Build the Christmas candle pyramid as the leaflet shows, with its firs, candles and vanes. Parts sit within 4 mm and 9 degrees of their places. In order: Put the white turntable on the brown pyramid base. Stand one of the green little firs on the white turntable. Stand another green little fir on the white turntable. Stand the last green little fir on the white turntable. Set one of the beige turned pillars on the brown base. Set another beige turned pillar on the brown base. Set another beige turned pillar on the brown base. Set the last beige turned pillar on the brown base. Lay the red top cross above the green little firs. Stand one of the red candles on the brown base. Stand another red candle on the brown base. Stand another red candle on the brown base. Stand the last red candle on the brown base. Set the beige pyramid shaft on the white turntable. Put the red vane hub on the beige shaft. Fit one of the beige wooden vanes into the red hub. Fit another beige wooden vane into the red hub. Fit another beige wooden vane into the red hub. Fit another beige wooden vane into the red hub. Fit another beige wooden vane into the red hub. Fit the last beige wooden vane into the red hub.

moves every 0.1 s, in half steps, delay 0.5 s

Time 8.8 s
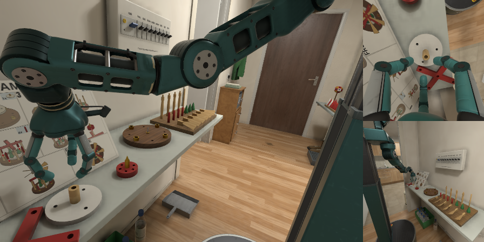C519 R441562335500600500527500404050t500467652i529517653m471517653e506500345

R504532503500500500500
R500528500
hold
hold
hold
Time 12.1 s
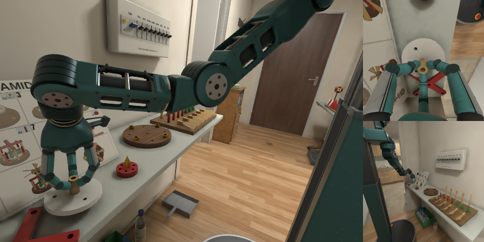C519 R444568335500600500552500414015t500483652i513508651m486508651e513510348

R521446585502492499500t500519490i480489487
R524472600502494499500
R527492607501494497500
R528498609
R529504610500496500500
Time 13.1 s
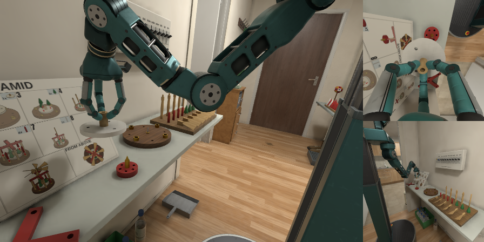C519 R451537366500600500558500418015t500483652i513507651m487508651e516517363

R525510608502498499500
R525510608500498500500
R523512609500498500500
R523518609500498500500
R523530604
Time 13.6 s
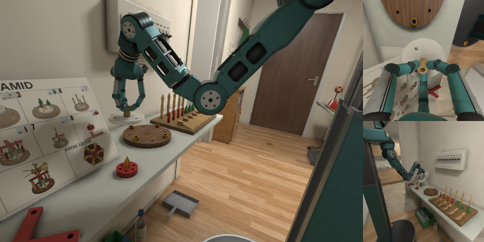C519 R458539392499600500559500419015t500483652i513507651m487508651e522522377

R521544594502498499500
R515560568
R510570540501498502500
R505562515
R501546502
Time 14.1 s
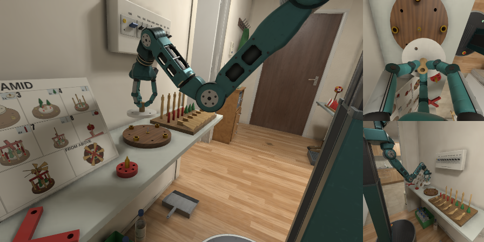C519 R465543423500600500561500421015t500483652i513507651m487508651e526523391

R499522498
hold
R500500500
hold
hold
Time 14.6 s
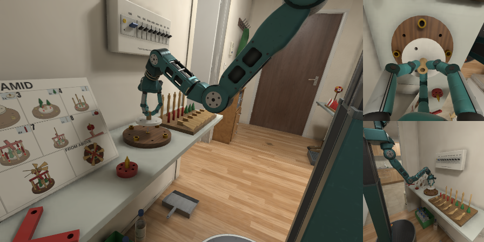C519 R469558439500600499562499422015t500483652i513507651m487508651e533526395

R499506498504504503500
R496512497509508505500
R496514497507506505500
R499512498m521487486
R500512500
R501512502
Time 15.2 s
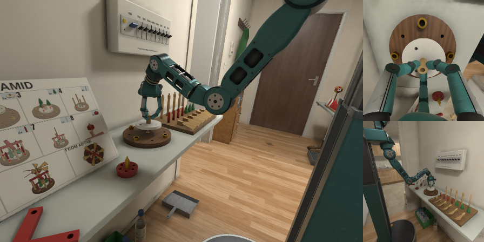C519 R469561439500600500562500422015t500483652i513507651m487508651e534527395

R500512500m520487486
R500512500m520487486
Ri481488488m520487486
Rm520487486
Rm520487486
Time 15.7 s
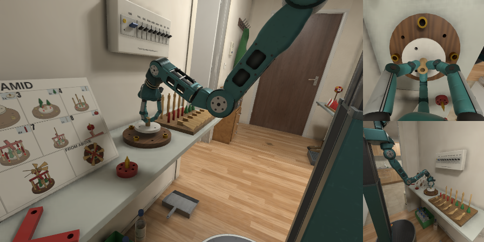C519 R469564439497600504559505419015t500483652i513507651m487508651e536528393

Rm520487486
R500502500t500515493i485491491m516490490
R500512500t500505498i495497497m506496497
R502520499t500499500i501500500m499500500
R502514499t500499500
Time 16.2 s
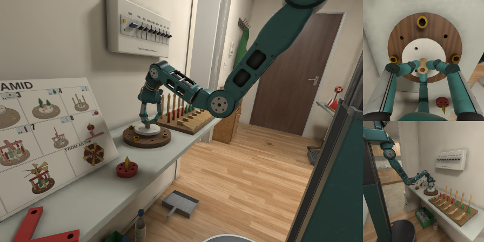C519 R469567439497600504559505419015t500483652i513507651m487508651e537528392

R500504500t500498500i501501500m499501500
Ri502501500m498501500
Rt500495499i506503500m495503500
Rt500489500i511507501m489506501
R500496500t500484500i515509501m485509501
R503476501t500486501i514508501m486508501
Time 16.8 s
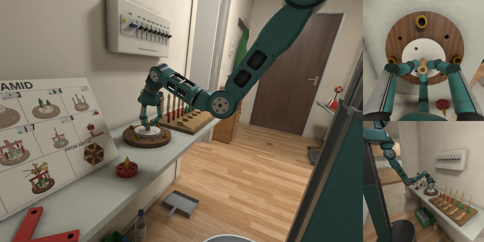C519 R469569439497600504559505419018t500481652i514508651m485508651e537529392

R506452504500502500500t500492500
R520440510500508500500
R539442517499514498500
R564456527497522499500
R584472537497530499500
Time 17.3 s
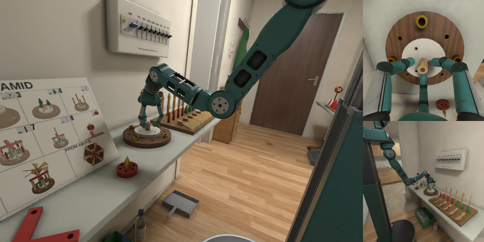C519 R469569439497600504559505419046t500467652i526515652m473515652e537529392

R599488544497534499500
R601496544497536499500
R601500544497536499500
R601500544499536498500
R601502544499536498500
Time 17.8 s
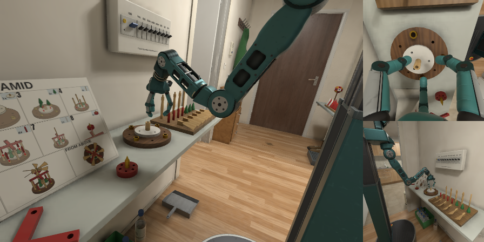C519 R479555443497600504548505413060t500462652i533519652m467519653e538529394

R601502544499536498500
R601502544497536499500
R600502543497536499500
R599502544499536498500
R601502544498536496500
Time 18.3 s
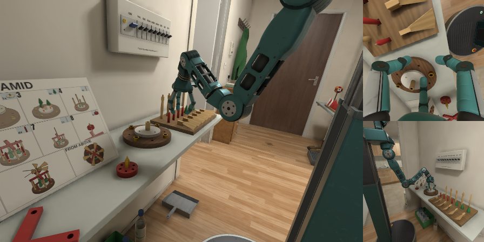C519 R506554455498600503518503402060t500462652i533519652m467519653e548532396

R601502544498536496500
R601502544499536498500
R597502544501534497500
R592500540501532497500
R573500532499526498500
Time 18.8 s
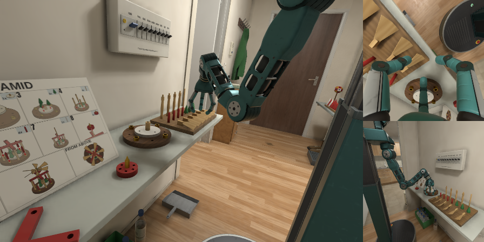C519 R532555466498600501485501401060t500462652i533519652m467519653e556533398

R551500522499518498500
R526500512
R509500505502504499500
hold
hold
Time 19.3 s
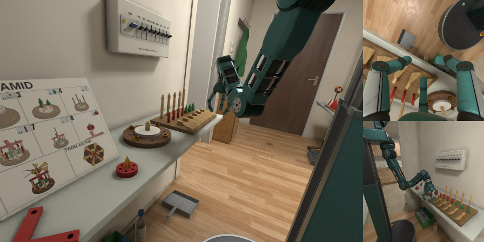C519 R556556476499600500458500409060t500462652i533519652m467519653e563531405

hold
R500500500 B500500503
B500500509
B500500516
B500500522
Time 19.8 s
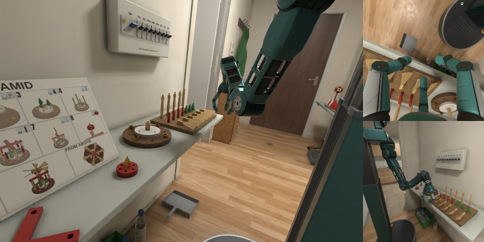C519 R563556479500600500450500413060t500462652i533519652m467519653e564531407

B500500528
R497500499 B500500535
B500500541
B500500546
B500500551
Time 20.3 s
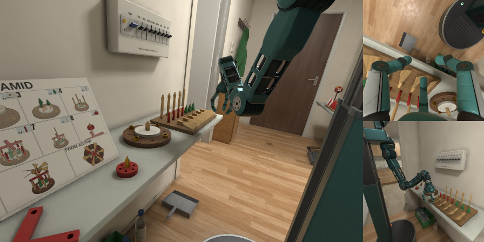C519 R559556478500600500453500412060t500462652i533519652m467519653e563531407

R500500500500498500500 B500500556
B500500561
B500500566
B500500571
B500500574
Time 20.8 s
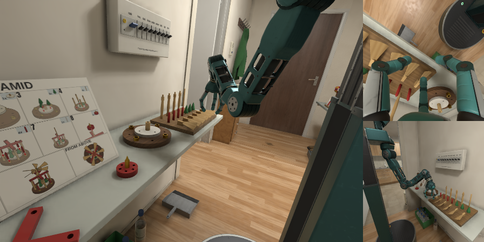C519 R543556473500600500465500406060t500462652i533519652m467519653e558531403

R498500498 B500500577
B500500580
B500500583
B500500585
B500500587
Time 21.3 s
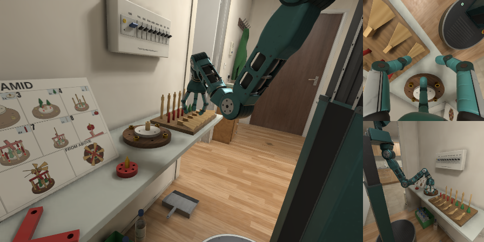C519 R518556460500600500489500401060t500462652i533519652m467519653e549531396

B500500589
B500500589
B500500589
B500500589
B500500589
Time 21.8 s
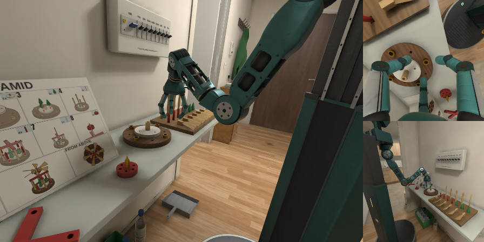C519 R495556438500600500516500401060t500462652i533519652m467519653e541531383

B500500587
B500500585
B500500582
B500500580
B500500577
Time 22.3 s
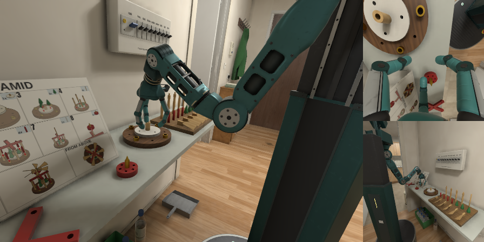C519 R474556401500600500549500413060t500462652i533519652m467519653e537531368

B500500575
B500500570
B500500565
R501498502 B500500560
B500500556
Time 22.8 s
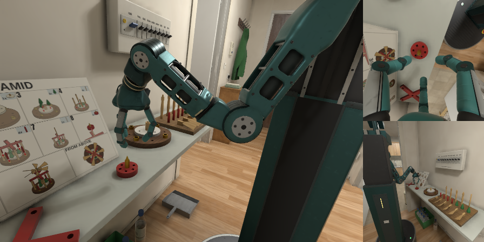C519 R468556366500600500573500432060t500462652i533519652m467519653e538531353

B500500551
B500500545
B500500539
B500500534
R499500503 B500500528
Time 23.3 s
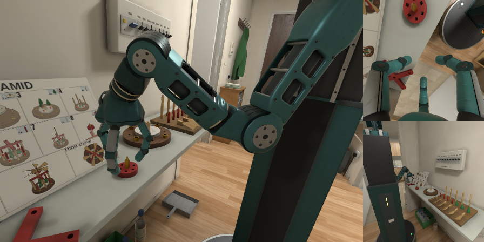C519 R470556337500600500587500451060t500462652i533519652m467519653e542531341

B500500521
B500500514
B500500508
B498500503
B491500500
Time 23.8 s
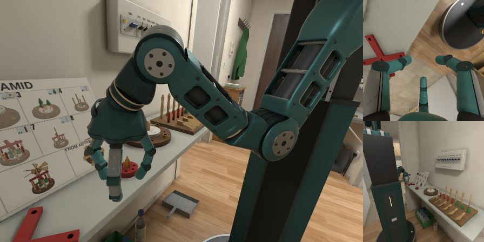C519 R475556320500600500594500465060t500462652i533519652m467519653e546531334

B480500499
R501498504500502500500 B467500499
B457500500
B448500500
B441500500
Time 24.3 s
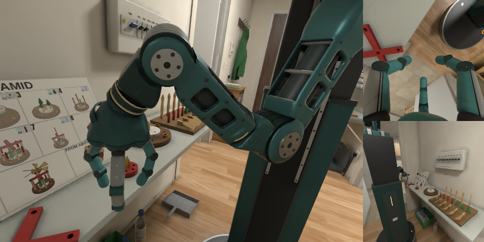C519 R477556317500600500595500468060t500462652i533519652m467519653e547531332

B435500499
B432500500
B431500500
B432500500
B436500499
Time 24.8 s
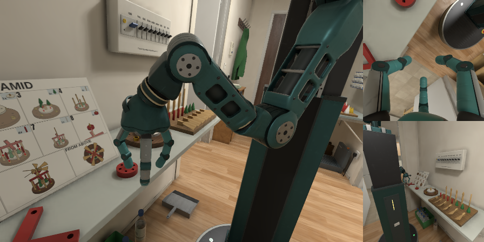C519 R486556336500600500595500467060t500462652i533519652m467519653e554530348

B441500500
R499502498 B448500500
B457500500
B468500500
B479500500
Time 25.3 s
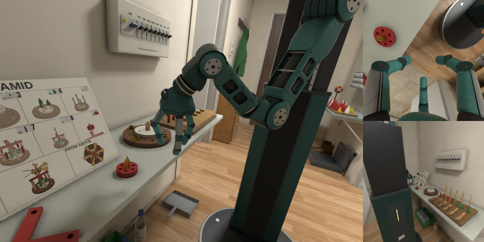C519 R501555368500600500595500467060t500462652i533519652m467519653e569531380

B490500499
B498500495
B501500485
B501500472
B500500459
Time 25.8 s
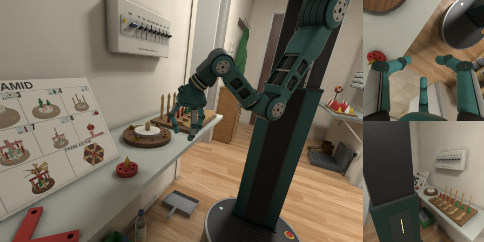C519 R510555389500600500595500467060t500462652i533519652m467519653e580531403

R499498504 B500500448
B500500439
B500500432
R500500500 B500500426
R501500502 B500500422
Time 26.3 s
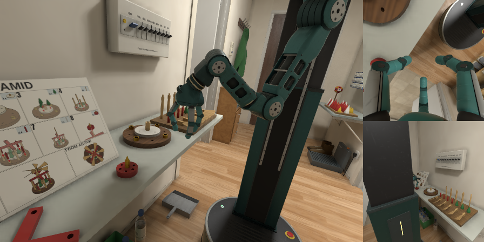C519 R508556396500600500593500462060t500462652i533519652m467519653e580531407

B500500420
B500500420
B500500421
B500500425
B500500431
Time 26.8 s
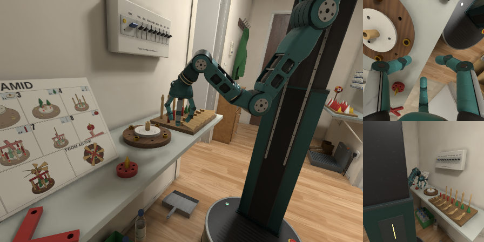C519 R502556424500600500581500441060t500462652i533519652m467519653e574531417

B500500438
B500500447
B500500458
R500500497 B500500470
B500500482
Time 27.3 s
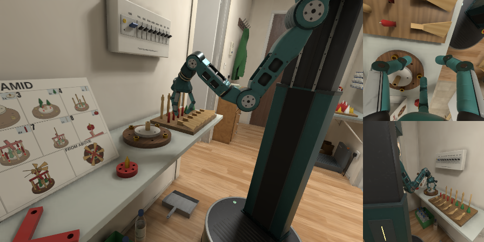C519 R504556458500600500561500421060t500462652i533519652m467519653e571531431

hold
R499500497
hold
hold
hold
